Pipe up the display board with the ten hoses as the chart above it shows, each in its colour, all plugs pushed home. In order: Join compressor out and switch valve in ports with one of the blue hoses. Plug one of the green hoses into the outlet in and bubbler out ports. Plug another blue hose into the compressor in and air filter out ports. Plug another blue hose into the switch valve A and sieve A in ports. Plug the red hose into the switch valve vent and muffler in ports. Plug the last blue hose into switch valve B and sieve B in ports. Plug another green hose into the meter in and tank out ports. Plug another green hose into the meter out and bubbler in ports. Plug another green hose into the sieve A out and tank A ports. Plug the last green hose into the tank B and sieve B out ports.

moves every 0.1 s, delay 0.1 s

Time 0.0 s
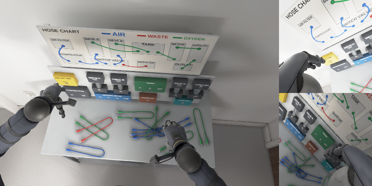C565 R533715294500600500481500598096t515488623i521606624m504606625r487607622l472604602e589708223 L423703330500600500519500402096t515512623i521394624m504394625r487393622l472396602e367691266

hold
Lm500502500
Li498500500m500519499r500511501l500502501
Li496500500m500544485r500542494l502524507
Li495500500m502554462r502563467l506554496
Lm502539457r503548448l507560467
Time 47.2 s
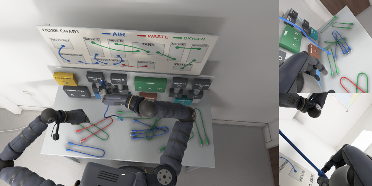C565 R465702350449502586414500449002t516534624i516558626m506545563r490543556l478542551e564754333 L428787335504600504402505480022t515479624i515428625m506456574r490460566l479461560e349757279

L543530527481491492500
L543530527482491491500
L543531527482491491500
L542531526483491490500
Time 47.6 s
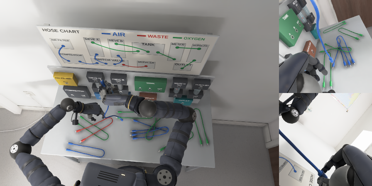C565 R465701350449502586414500449002t516534624i516558626m506545563r490543556l478542551e564754334 L448800346517596477407508465022t515479624i515428625m506456574r490460566l479461560e364766295

L541530524484491489500
L536527519486493490500e534522516
L531523512490494492500
L524518501494496495500
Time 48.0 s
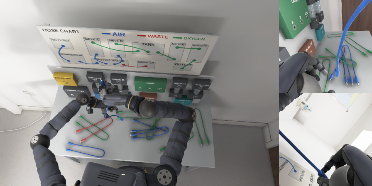C565 R465701350449502586414500449002t516534624i516558626m506545563r490543556l478542551e564754333 L463811353532586459412511454022t515479624i515428625m506456574r490460566l479461560e377774302

Rt499516494 L518514492497497497500
L512509488499498498500
L508506487
L505504490
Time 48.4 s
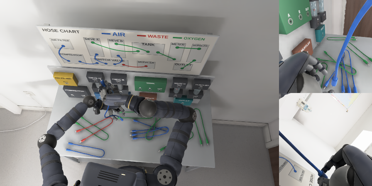C565 R465701350449502586414500449002t515535624i516558626m506545563r490543556l478542551e564754333 L473817351538581456415513450022t515479624i515428625m506456574r490460566l479461560e381780302

L503502494500500500500
L502501497
hold
hold
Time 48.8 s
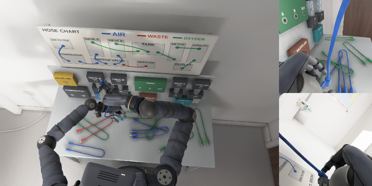C565 R465702350449502586414500449002t515535624i516558626m506545563r490543556l478542551e564754333 L474818348538581455415513450022t515479624i515428625m506456574r490460566l479461560e380780302

hold
hold
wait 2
L502499501500500501500t501494500i500504500
L504499503
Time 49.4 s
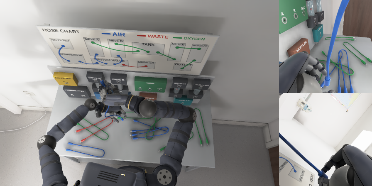C565 R465701350449502586414500449002t515535624i516558626m506545563r490543556l478542551e564754333 L474818349538581455415512450020t515477624i515429625m506456574r490460566l479461560e381780302

Lt500494500i500504500
Lt500495500i500504500
Lt500496500i500504500
Lt500496500i500504500
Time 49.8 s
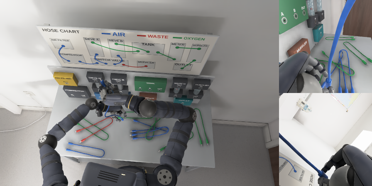C565 R465702350449502586414500449002t515535624i516558626m506545563r490543556l478542551e564754333 L475818349537581455414512450011t515471625i515433625m506456574r490460566l479461560e382780303

Lt500496500i500504500
Lt500496500i500504500
Lt500495500i500505500
Lt499495500i500505500
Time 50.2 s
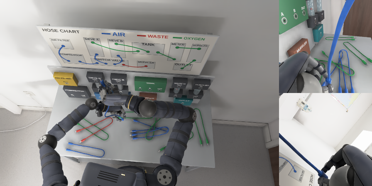C565 R465701350449502586414500449002t515535624i516558626m506545563r490543556l478542551e564754333 L475818349538581455414512450003t515466625i515438626m506456574r490460566l479461560e381780302

Lt500499499i500501499
Lt501488496i502512496m500500498r500500498l500500499
Lt503477490i504522490m500500497r500500497l500500497
Lt504470486i506529486m500500497r500500497
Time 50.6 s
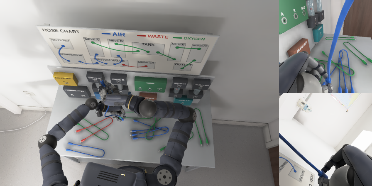C565 R465701350449502586414500449002t515535624i516558626m506545563r490543556l478542551e564754333 L475818349538581455414512450000t515464624i516441625m506456573r490460565l479461558e381780302

Lm500500497r500500497l501500497
Lm500500497r500500497
Lm500500497r500500497l501499498
Rt502516495 Lm500500497r500500497l500500498
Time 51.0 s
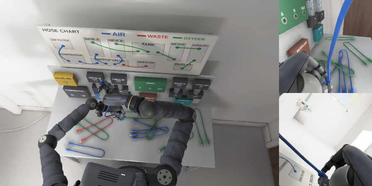C565 R465701350449502586414500449002t515535624i516558626m506545563r490543556l478542551e564754333 L475818349538581455414512450000t515463624i516441625m506456569r491460561l479460555e381780302

R500501500
R498506502498502499500 Lm500500497r500499497l500500498
R496513504496503497500 L499500500501500500500
R493524508493506495500 L495501503504501500500m500500497l500499498
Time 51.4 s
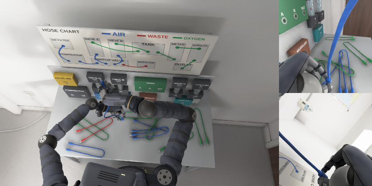C565 R464704351451505587413500451002t515534624i516558626m506545563r490543556l478542551e563754334 L475818349537582456414512450000t515463624i516441625m507456566r491460558l479460553e381780302

R490536511490509493500 L489503506508502500500m500500497r499499499
R487545514486511492500 L480506510514503499500
R485551516484512492500 L472508514520504499500e484503488
R483555515485513493500t501519493i503482493 L464510517525505499500m500499500r500499499l500499499e480505484
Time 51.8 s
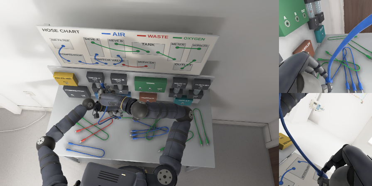C565 R460724357466527590407502464002t515534624i516558626m506545563r490543556l478542551e558756335 L467821354536589471413522457000t515463624i516441625m507456563r490459557l479459551e377781299

R483556513486514494500t502522491i504479491 L459511519529505500500e479509479
R483556511486514496500t502525490i504476490 L456512519530505501500e479509477
R483557508487514498500t502527488i505473487 L455511518529504503500
R484558507489513498500t503530486i505470485 L454510516528504506500
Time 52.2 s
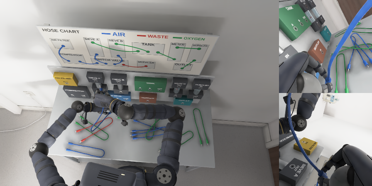C565 R454746362484545588402503481001t515535624i517558626m506545563r490543556l478542551e552762337 L451825362535594504410535474000t515463624i516441625m507455563r490458556l478458551e370784292

R485558508491512499500t504530486i505468484 L454508515528504508500
R487558509492511500500t504527488i505471486 L452507514528503509500
R488558510494509500500t504529487i506470485 L450506513528503511500
R489559510496508500500t504530486i506468484 L449504511528504514500e483499476
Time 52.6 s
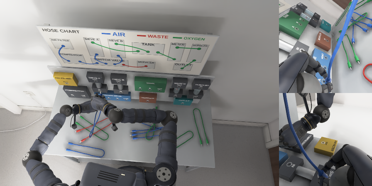C565 R448775366502557582400503500001t515536624i516558626m506545563r490543556l478542551e543777334 L427828371523586546404528494000t515463624i516441625m507455563r490458556l478458551e361787279

R489559510496507501500t504528488i506471486 L449503509527504515500e483497476
R490559510497506501500t504530486i506468484 L452501508524504515500
R489560509498506501500 L458501506520504514500
R490560507498507501500 L469500505515503510500
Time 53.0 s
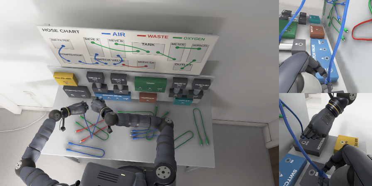C565 R443801370509561579401502510001t515536624i516558626m506545563r490543556l478542551e539791328 L406828376509568573400507507000t515463624i516441625m507455563r490458556l478458551e355786270

R490559506499507501500 L481501503510502506500
R492553505500506502500 L491500501505501503500
R493545503500505502500
R495533502500504501500
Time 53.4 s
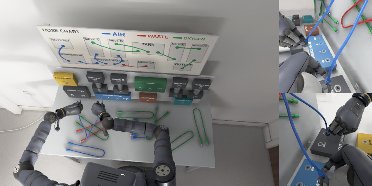C565 R440822372515562577402501519000t515536624i516558626m506545563r490543556l478542551e535799322 L400828377507561579400500509000t515463624i516441625m507455563r490458556l478458551e354787267

R497521501500503500500
R499509501t504527488i505471486 L500500500
Rt502519493i503479492
R500500500t502514495i502484494
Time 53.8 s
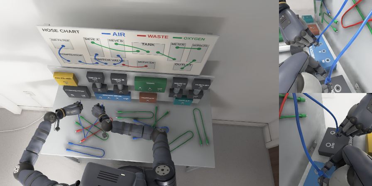C565 R439830373518562576403500522001t515536624i516558626m506545563r490543556l478542551e532804318 L400828377507561579400500509000t515463624i516441625m507455563r490458556l478458551e354787267

hold
hold
hold
hold
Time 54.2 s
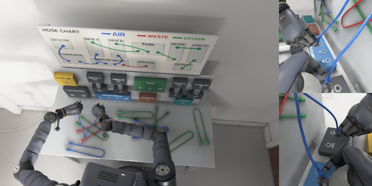C565 R439830373518563576402500522002t516535624i516558626m506545563r490543556l478542551e532804318 L400828377507562579400500509000t515463624i516441625m507455563r490458556l478458551e354787267

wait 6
Rt500515495
hold
hold
hold
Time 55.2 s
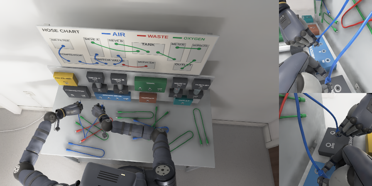C565 R439830373518563576402500522002t516535624i516558626m506545563r490543556l478542551e532804318 L400828376507562578400500509000t515463624i516441625m507455563r490458556l478458551e354787267

hold
hold
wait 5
Rt499515495
hold
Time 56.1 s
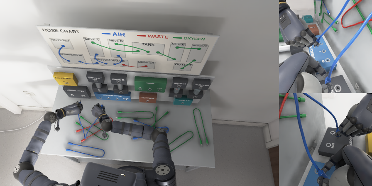C565 R439830373518563576402500522002t516535624i516558626m506545563r490543556l478542551e532804318 L400828376507562578400500509000t515463624i516441625m507455563r490458556l478458551e354787267

hold
hold
hold
hold
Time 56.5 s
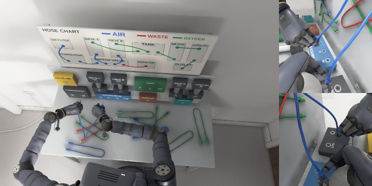C565 R439830373518563576402500522002t515535624i516558626m506545563r490543556l478542551e532804318 L400828377507562578400500509000t515463624i516441625m507455563r490458556l478458551e354787267

hold
hold
hold
hold
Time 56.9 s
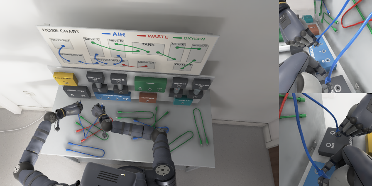C565 R439830373518563576402500522002t515535624i516558626m506545563r490543556l478542551e532804318 L400828377507562578400500509000t515463624i516441625m507455563r490458556l478458551e354787267

hold
hold
hold
hold
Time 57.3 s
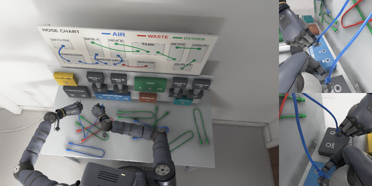C565 R439830373518563576402500522002t515535624i516558626m506545563r490543556l478542551e532804318 L400828377507562578400500509000t515463624i516441625m507455563r490458556l478458551e354787267

hold
hold
hold
hold
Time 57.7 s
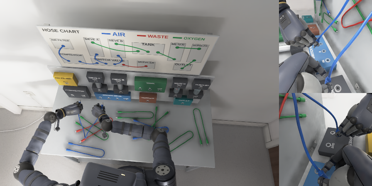C565 R439830373518563576402500522002t515535624i516558626m506545563r490543556l478542551e532804318 L400828377507562578400500509000t515463624i516441625m507455563r490458556l478458551e354787267

hold
hold
hold
hold
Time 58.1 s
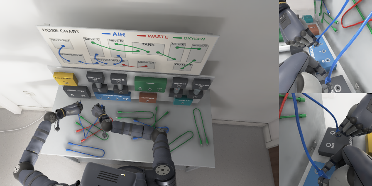C565 R439830373518563576402500522002t515535624i516558626m506545563r490543556l478542551e532804318 L400828377507562578400500509000t515463624i516441625m507455563r490458556l478458551e354787267

hold
hold
hold
hold
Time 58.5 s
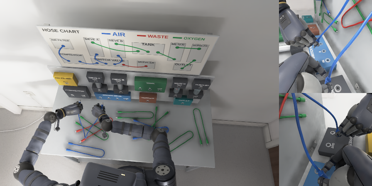C565 R439830373518563576402500522002t515535624i516558626m506545563r490543556l478542551e532804318 L400828377507562578400500509000t515463624i516441625m507455563r490458556l478458551e354787267

hold
hold
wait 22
Lt504472487r500499500
hold
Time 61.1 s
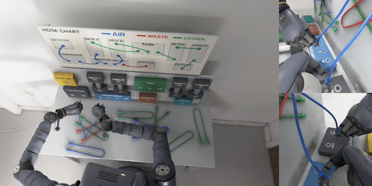C565 R439830373518563576402500522002t515535624i516558626m506545563r490543556l478542551e532804318 L400828377507562578400500509000t516463624i516441625m507455563r490458556l478458551e354787267

hold
hold
hold
L501504503499500501500
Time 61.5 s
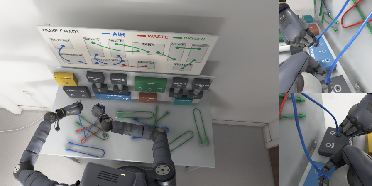C565 R439830373518563576402500522002t515535624i516558626m506545563r490543556l478542551e532804318 L400828377507562578400500509000t516463624i516441625m507455563r490457556l478458551e354787267

L502509507498501501500
L504515511497501500500
L505518513496501500500
L504516514496501501500
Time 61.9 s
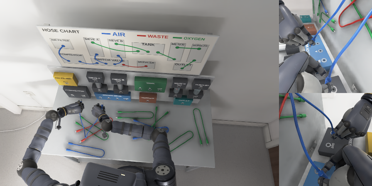C565 R439830373518563576403500522002t515535624i516558626m506545563r490543556l478542551e532804318 L402834381508565576401500510000t516463624i516441625m507455563r490457556l478458551e359790273

L502511514
L502507511499500500500
L501503508
L500500505
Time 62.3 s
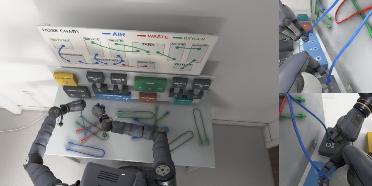C565 R439830373518563576403500522002t515535624i516558626m506545563r490543556l478542551e532804318 L403838385508567574401500511000t516463624i516441625m507455563r490457556l478458551e363791278

L500500504
hold
hold
L500499500
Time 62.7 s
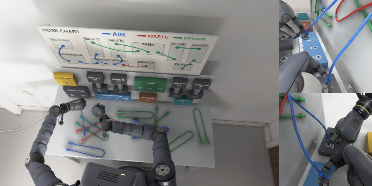C565 R439830373518563576402500522002t515535624i516558626m506545563r490543556l478542551e532804318 L403838387508567574401500510000t516463624i516441625m507455563r490457556l478458551e364791279

hold
hold
hold
hold
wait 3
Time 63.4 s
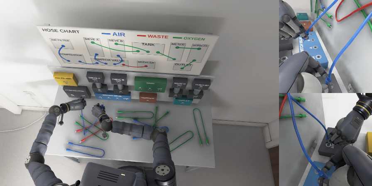C565 R439830373518563576402500522002t515535624i516558626m506545563r490543556l478542551e532804318 L403838387508567574401500510000t516463624i516441625m507455563r490457556l478458551e364791279

Rt502515495
hold
hold
hold
hold
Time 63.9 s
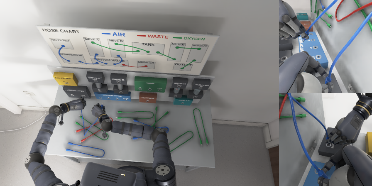C565 R439830373518563576402500522002t515535624i516558626m506545563r490543556l478542551e532804318 L402838387508567574401500510000t516463624i516441625m507455563r490457556l478458551e364791279

hold
Lt502473487
hold
hold
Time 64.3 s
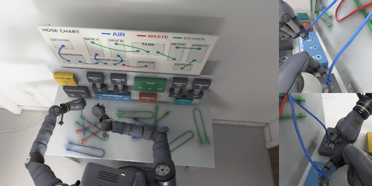C565 R439830373518563576402500522002t515535624i516558626m506545563r490543556l478542551e532804318 L402838387508567574401500510000t516463624i516441625m507455563r490457556l478458551e364791279

L501500501
L501499502
L501499503
L500500504
